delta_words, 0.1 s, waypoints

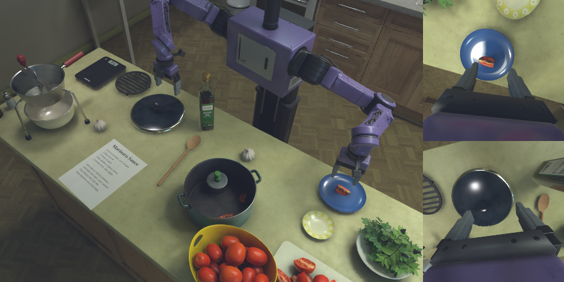R -182 954 1149, 0 100 0, 81 0 -59, 94. L 481 1002 715, -1 100 -1, -89 0 45, 65. Base. Camera 1116, 0 75 66, 100 -1 0

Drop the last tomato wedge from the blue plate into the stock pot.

R right 0 tipaway 0 L right 23 down 19 away 6 ccw 1 B499500500
